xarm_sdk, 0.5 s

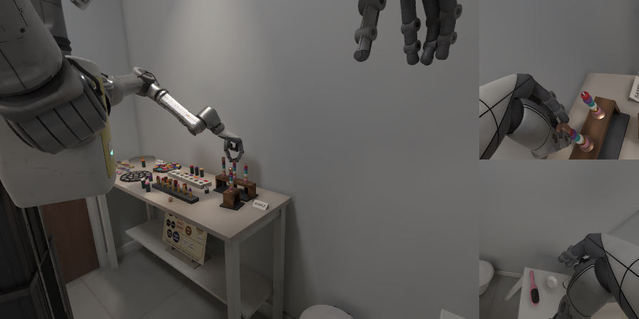R 500 -454 1338, 0 0 -100, 100 0 0, 104, tips 9 -10 133, 25 112 135, 7 113 135, -11 113 131. L 617 365 973, 0 0 -100, -98 19 0, 10, tips 16 -37 134, 26 -65 135, 7 -62 135, -11 -45 64. Base. Camera 169 -697 1298, 39 88 -27, 91 -42 -2
right.set_servo_cartesian([500.0, -454.0, 1337.5, -179.8, -0.1, 90.0])
right.set_gripper_position(850)
right.move_thumb(8.8, -10.0, 133.1)
right.move_index(24.9, 112.3, 134.9)
right.move_middle(6.5, 112.7, 135.3)
right.move_ring(-11.4, 113.1, 131.3)
left.set_servo_cartesian([616.8, 364.9, 973.4, -179.8, -0.2, -101.2])
left.set_gripper_position(85)
left.move_thumb(16.2, -36.6, 134.4)
left.move_index(25.9, -64.5, 134.9)
left.move_middle(6.9, -62.0, 135.2)
left.move_ring(-10.6, -45.3, 63.9)
base.move(0.0, 0.0, 0.0)

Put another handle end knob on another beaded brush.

right.set_servo_cartesian([499.6, -453.6, 1337.9, -179.9, -0.1, 90.0])
right.move_thumb(8.8, -9.9, 133.1)
left.set_servo_cartesian([616.5, 365.2, 972.8, -179.8, -0.3, -100.6])
left.set_gripper_position(96)
left.move_thumb(16.2, -36.4, 133.7)
left.move_index(25.7, -65.5, 134.8)
left.move_middle(6.9, -63.2, 135.4)
left.move_ring(-10.6, -45.3, 63.3)
base.move(0.0, 0.1, 0.0)
